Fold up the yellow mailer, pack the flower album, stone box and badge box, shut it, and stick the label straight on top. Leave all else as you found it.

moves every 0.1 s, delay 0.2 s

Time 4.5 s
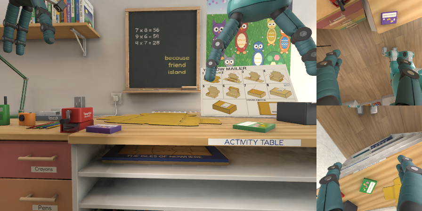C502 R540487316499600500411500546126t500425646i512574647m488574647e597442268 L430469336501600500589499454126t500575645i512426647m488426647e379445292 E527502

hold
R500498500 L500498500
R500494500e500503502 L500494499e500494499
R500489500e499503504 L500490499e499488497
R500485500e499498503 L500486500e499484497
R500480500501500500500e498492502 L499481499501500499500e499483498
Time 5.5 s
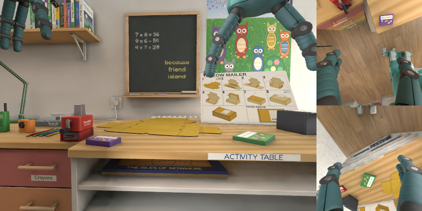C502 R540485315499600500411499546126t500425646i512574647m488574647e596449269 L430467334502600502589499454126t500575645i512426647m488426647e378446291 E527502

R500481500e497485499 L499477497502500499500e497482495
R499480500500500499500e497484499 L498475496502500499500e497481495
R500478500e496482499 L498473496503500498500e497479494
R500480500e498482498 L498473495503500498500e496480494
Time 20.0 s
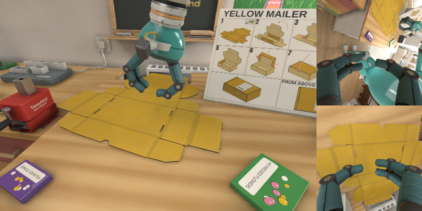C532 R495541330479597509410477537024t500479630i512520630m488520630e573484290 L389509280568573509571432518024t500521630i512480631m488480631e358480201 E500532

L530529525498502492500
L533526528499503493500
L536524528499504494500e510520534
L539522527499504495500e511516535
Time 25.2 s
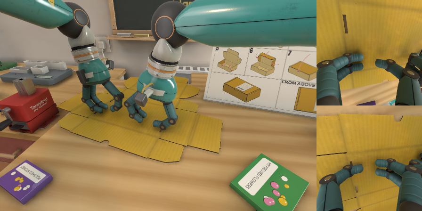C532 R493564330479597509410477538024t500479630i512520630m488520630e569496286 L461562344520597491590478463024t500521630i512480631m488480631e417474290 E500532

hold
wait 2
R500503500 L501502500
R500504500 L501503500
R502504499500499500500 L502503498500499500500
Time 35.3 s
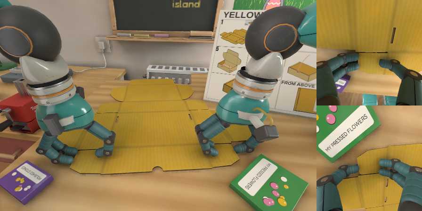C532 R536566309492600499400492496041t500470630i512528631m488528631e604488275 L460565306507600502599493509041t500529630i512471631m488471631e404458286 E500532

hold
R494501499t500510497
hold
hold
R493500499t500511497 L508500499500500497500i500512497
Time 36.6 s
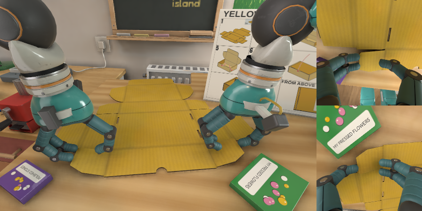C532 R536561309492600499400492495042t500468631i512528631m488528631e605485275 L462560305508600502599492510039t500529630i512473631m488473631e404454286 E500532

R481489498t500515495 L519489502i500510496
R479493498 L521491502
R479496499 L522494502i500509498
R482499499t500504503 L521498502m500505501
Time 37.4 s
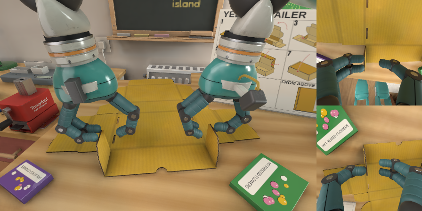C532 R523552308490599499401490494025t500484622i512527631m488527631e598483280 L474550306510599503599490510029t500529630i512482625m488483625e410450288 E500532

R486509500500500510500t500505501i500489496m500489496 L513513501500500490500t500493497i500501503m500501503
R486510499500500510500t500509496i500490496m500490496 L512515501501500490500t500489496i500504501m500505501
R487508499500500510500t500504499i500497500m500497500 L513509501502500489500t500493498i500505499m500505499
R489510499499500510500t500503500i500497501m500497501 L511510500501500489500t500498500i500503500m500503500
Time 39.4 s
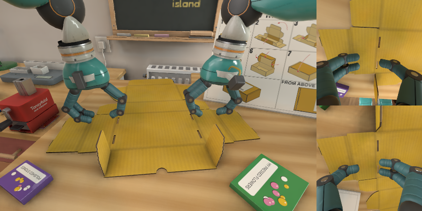C532 R532557334490599498401490494041t500471630i512528631m488528631e592484283 L461556331509600502599490510040t500529630i512472630m488472630e409457288 E500532

R507503541 L487503539e516518505
R506505533 L489504531
R504501519 L494500519
hold
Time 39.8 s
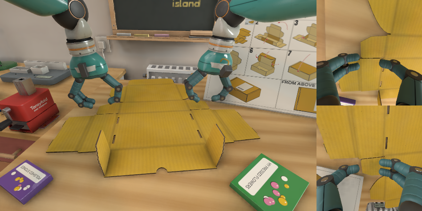C532 R535559353489599498401489494040t500471630i512528631m488528631e576485289 L455558348510600501599490510040t500529629i512472630m488472630e415466290 E500532

R501501500
hold
hold
R499504500500500499500 L500503500
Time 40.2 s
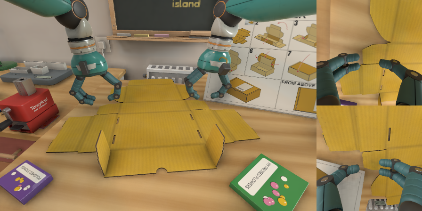C532 R535559356489599499401489494040t500471630i512528631m488528631e570485290 L454558351509600502599490509040t500529629i512472630m488472630e417469291 E500532

R499507500 L500506500500499500500
R499509499 L501509499
R500510499 L501511499
R499511499500499500500 L501512499500499500500
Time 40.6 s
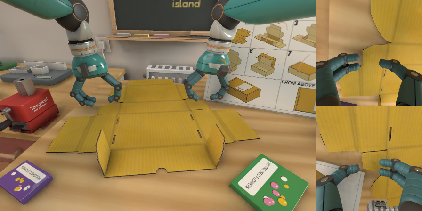C532 R535561356490600499401490494040t500471630i512528631m488528631e569486290 L454559351509600502599490510040t500529629i512472630m488472630e418469291 E500532

R499511500 L501511499
R499509500 L501509499
R499507500 L501507499
R499505500 L501504500
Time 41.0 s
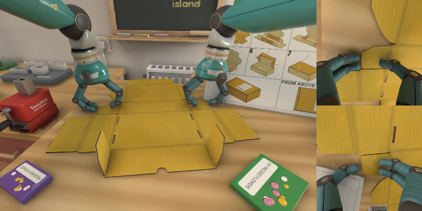C532 R535565356490600498401490493040t500471630i512528631m488528631e567488289 L455564351509600502599491511040t500529629i512472630m488472630e419472291 E500532

R499504499500499501500
Li500500501m500499501
hold
hold
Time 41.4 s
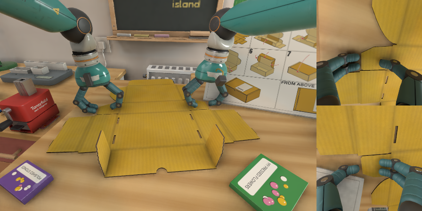C532 R535566356490600499401490493040t500471629i512528631m488528631e566489289 L455565351509600502599491511040t500529629i512472630m488472630e420473291 E500532

R496502500 L502502500m500499502
R494501499t500500502 L505502500i500499502
R493501499 L507502501
R494501500t500500502 L507502501
R494502500 L507502500i500500501
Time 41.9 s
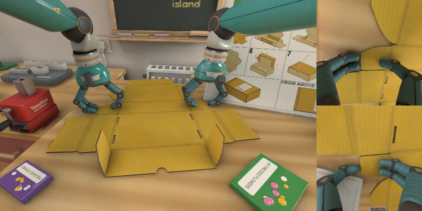C532 R534566356490600499401490493040t500471629i512528631m488528631e566489290 L455565351509600502599491511040t500529629i512472630m488472630e420473291 E500532

R494502500 L506502500
hold
R495503500500500501500 Li500503500m500503500
Rt500503501
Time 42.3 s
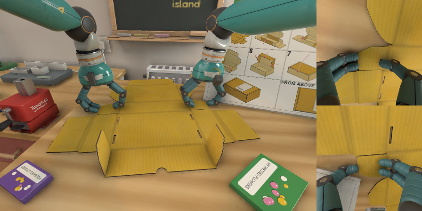C532 R533566356491600499401491493042t500469630i512528631m488528631e565489290 L457564352508600502599491512042t500529629i512470631m488470631e421473292 E500532

Rt500504500 Li500504500
Lm500504500
Rt500505500 Li500505499m500505500
hold
R495503499t500506500 L506503500i500505499m500505500
R494503499 Li500505499m500505500
Li500506499m500506500
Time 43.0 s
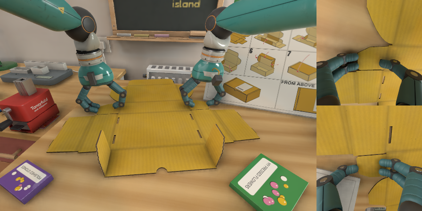C532 R532566356491600499401491493042t500469630i512528631m488528631e565489290 L457564352508600502599492512042t500529629i512470631m488470631e421473292 E500532

Rt500507499
hold
Rt500508499 L507503500500500498500i500507499m500507500
Lm500507499
Rt500509499
R493502499 Li500507498
R494501499t500509498 L506502499m500508499
R494500499 L505500499i500508498
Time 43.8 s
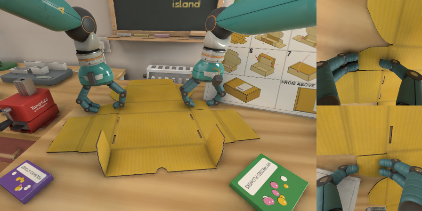C532 R533566356491600499401491493042t500469630i512528631m488528631e565489290 L457564352508600502599491512042t500529629i512471631m488470631e421473292 E500532

R493497499 L506496499
R493492499t500509497 L507492500
R492489499 L508489500m500507498
R490488499 L510488500
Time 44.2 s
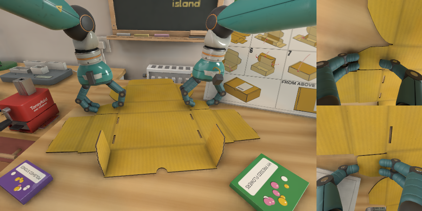C532 R533565356491600499401491493041t500470631i512528631m488528631e566488289 L456563351509600502599491512041t500529629i512471631m488471631e420473291 E500532

R488488498t500510496 L512488500
R486487498 L514488500
R483488498 L517488500i500508497m500508497
R481490498t500510496e494492503 L519489501m500509497
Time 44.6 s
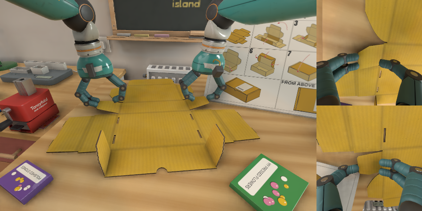C532 R532559356491600499401491493042t500469631i512528631m488528631e568486290 L458558352509600502599491512041t500529629i512471631m488471631e420470292 E500532

R478492497 L521491501
R478496497 L523495501i500508498
R478499498 L523498501
R481502498t500501504i500497500m500497500 L522502501t500497500i500501502m500502502
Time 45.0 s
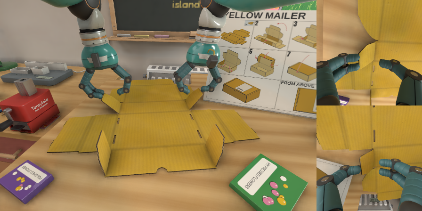C532 R526553356491600500401491493035t500476625i512528631m488528631e567482291 L462552352509600503599491512039t500529629i512473628m488473628e422467293 E500532

R483502498499500504500t500495505i500496499m500496499 L520505501500500496500t500496499i500499503
R484503498499500508500t500497505i500493498m500493498 L519506501500500492500t500491497i500500503m500500503
R485507498499500509500t500504501i500488495m500488495 L516510501500500490500t500486494i500505501m500505501
R485510499499500509500t500507500i500488495m500488495 L514513501501500490500t500486494i500506500m500507500
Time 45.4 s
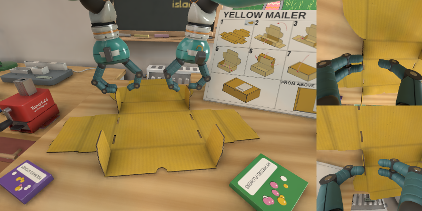C532 R518552355487599499401487493027t500481624i512525630m488525630e562482292 L471550353512599503598487512029t500526629i512480626m488480625e426466293 E500532

R485507500499500510500t500510496i500490496m500490496 L512514501501500490500t500487495i500507500m500508500
R486507499499500511500t500504499i500497500m500497500 L513508502502500489500t500495500i500504500m500504500
R489511498499500510500t500504500i500497501m500496501 L512511500501500490500t500498502i500504501m500504501
R491514499499500510500t500501502i500498502m500498502 L510513500501500490500t500501504i500502502m500502502
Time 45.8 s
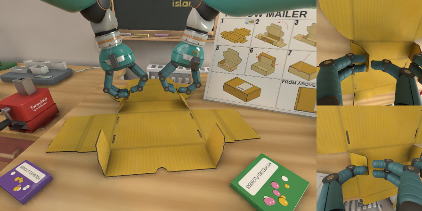C532 R512555354473596497404473493008t500487624i512513625m488513625e562485291 L477554353526596504596474512006t500510622i512487626m488487626e425470293 E500532

R493515499499500509500t500502501i500497501m500497501 L507515500501500491500t500499502i500503501m500503501
R495515499500500508500t500503500i500496500m500496500 L504515500501500492500t500505505i500497504m500497504
R498512499t500495505i500503503m500503503 L503512500501500495500m500495504
R501506500500500500500t500489506i500508504m500508504 L500506500500500499500t500508503i500493503m500491505
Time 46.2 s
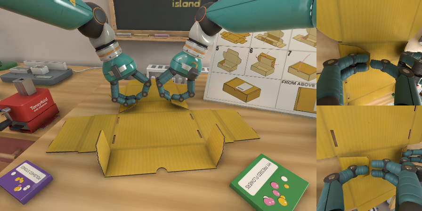C532 R507560354460592496409460493004t500490625i512511627m488510627e561490289 L481559354539592506591461511002t500510626i512490627m488490627e423477291 E500532

R508488501500500491500t500478506i500517503m500517503 L492488499499500508500t500513501i500485501m500482503
R518474501501500484500t500476502i500515501m500515501 L482474497498500517500t500515501i500484500m500478501
R531480499502500480500t500479500m500511500 L471479494498500520500t500511501i500489500m500482499e502463504
R539498492501500480500t500495499e521486502 L464498486497500520500m500496499
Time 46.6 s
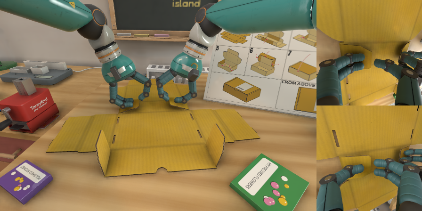C532 R510558354466594497406465493027t500476631i512520631m488520631e561490289 L479557353534594505593465511025t500521630i512480631m488478632e423478291 E500532

R535506479501500486500t500505499e537494497 L469506474498500514500m500503499
R529505468501500493500e549498491 L476504464499500508500t500500499m500505499
R531502467 L475501463
R536504471499500500500t500502500 L469504466m500502500
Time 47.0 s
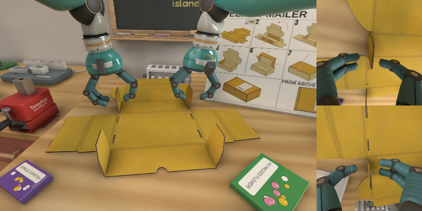C532 R525556348489599499401489493043t500467630i512528630m488528631e572484290 L466555345511599503599489512042t500529630i512472631m488469631e420465292 E500532

R541504479 L462505472
R544504485 L458505477m500501500
R546504488499500500500 L457505479
R544505488 L459505480
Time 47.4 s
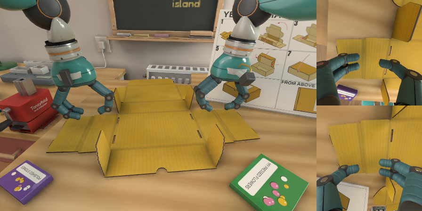C532 R541558337490599500401490493040t500470630i512528630m488528631e593484283 L451557331510600503599490512040t500529629i512472631m488472631e405458286 E500532

R527503493 L475503488
L492501496
R500501500
Re499496502
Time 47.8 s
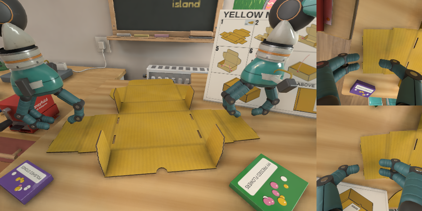C532 R556559334490599499401490493040t500470630i512528630m488528631e605483276 L438558325510599503599490512040t500529629i512472631m488472631e393457279 E500532

R500500500
hold
hold
hold
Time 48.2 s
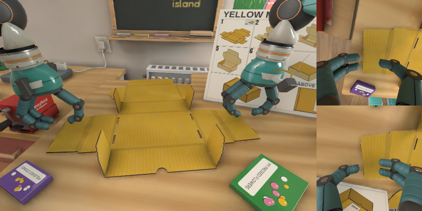C532 R556559334490599499401490493040t500470630i512528630m488528631e605482276 L438558325509600502599490512040t500529629i512472631m488472631e393457279 E500532

R500510499 L501510501
R500518499 L502518502500501500500
R499519499 L502518502
R498512501 L502512502
R495507500 L505507500
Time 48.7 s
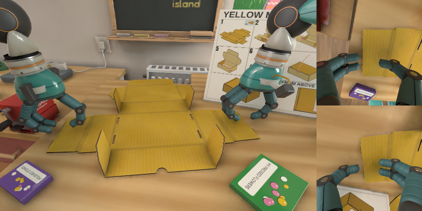C532 R556563333490599499401490493040t500470630i512528630m488528631e604484276 L438562325509600502599490511040t500529629i512472631m488472631e394460280 E500532

R493503499 L508503500
R492502499 L508502501
R494502499 L507502501
R494502499t500501500
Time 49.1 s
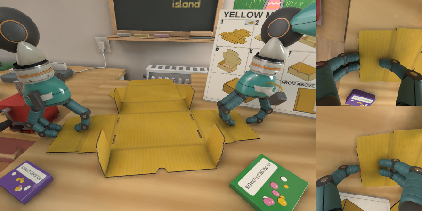C532 R554566333490600499401490493040t500471629i512528630m488528631e603486277 L440565326509600502599491511040t500529629i512472630m488472630e396462281 E500532

L505502500
Rt500504500 Li500503501m500502501
Lm500503501
Rt500505500
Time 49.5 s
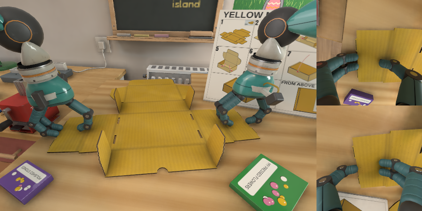C532 R553566333491600499401491493043t500468629i512528630m488528631e602486277 L441565326508600502599491511042t500529629i512470630m488470630e397462282 E500532

Rt500506500 Li500505500m500504500
L504503500m500505500
R495502499t500507500 L505503500
R493502499 L506503501i500506500e504500503
Rt500507500 Lm500506501
Rt500508500 Li500507500
Rt500509499 L506503500m500507500
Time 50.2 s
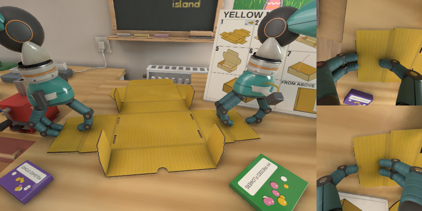C532 R553566333491600499401491493043t500468630i512528630m488528631e602486277 L441565326508600502599492511042t500529629i512470630m488470630e397461283 E500532

Lm500507500
Rt500510499 Li500508499
Rt500510498 Lm500508500
Rt500511498 Li500509499
R494501499 L506501501m500508500
R494499499 L506499501m500508499
R493496499t500511497 L507496501m500508499
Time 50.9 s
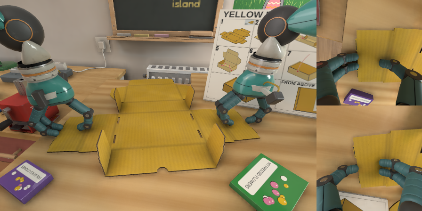C532 R553566333492600499401492493042t500469630i512528630m488528631e602486277 L441565326508600502599492511041t500529629i512470631m488470631e397461283 E500532

R493492499 L508493501i500509498
R492489500t500511496 L508489500m500509498
R490487499500500501500t500511495 L509486500
R488487499 L511486501i500510496m500510497
